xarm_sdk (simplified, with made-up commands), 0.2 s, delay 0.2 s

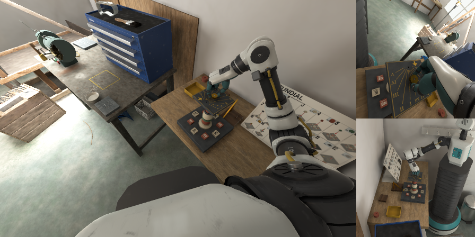R 412 -279 280, -2 -2 -100, 35 94 -2, 12, tips 9 28 124, 16 64 125, 7 45 69, -10 42 62, -21 40 56. Base. Camera 62 -23 679, 55 -14 -82, -25 -97 0
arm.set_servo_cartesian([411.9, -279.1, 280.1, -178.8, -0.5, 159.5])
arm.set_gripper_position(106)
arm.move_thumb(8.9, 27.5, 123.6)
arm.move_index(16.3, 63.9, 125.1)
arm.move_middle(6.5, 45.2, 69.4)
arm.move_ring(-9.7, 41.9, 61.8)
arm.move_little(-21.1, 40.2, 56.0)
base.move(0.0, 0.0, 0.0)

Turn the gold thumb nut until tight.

arm.set_servo_cartesian([412.3, -279.3, 280.2, -178.7, -0.5, 159.3])
arm.set_gripper_position(167)
arm.move_thumb(15.9, 23.5, 123.6)
arm.move_index(15.3, 69.8, 125.1)
arm.move_middle(6.5, 45.1, 69.9)
arm.move_ring(-9.8, 41.8, 61.5)
arm.move_little(-20.8, 40.2, 56.0)
